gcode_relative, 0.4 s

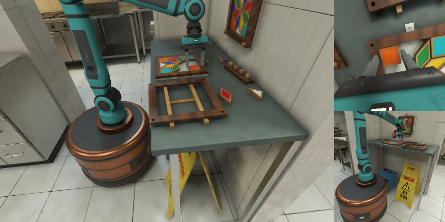R 585 -176 901, 0 -25 -97, -100 2 0, 61. Camera 396 -921 1232, 4 78 -63, 99 -10 -6

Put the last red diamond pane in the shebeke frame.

G91 G1 X19.5 Y-69.9 Z10.7 A4.5 B-0.4 C-6.4 S58.1
